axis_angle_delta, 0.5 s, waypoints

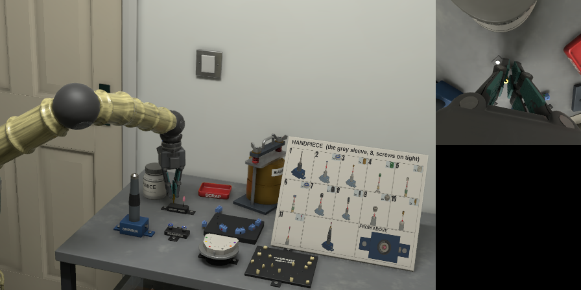R 756 -52 62, 4 -6 -100, 99 12 3, 8. Base. Camera 562 -1902 896, 17 93 -34, 99 -16 5

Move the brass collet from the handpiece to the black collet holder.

position: 0.0 0.0 -1.4; rotation: -0.27 -0.36 -0.89 0.1; gripper: 0.0
base: 0.0 0.0 0.0
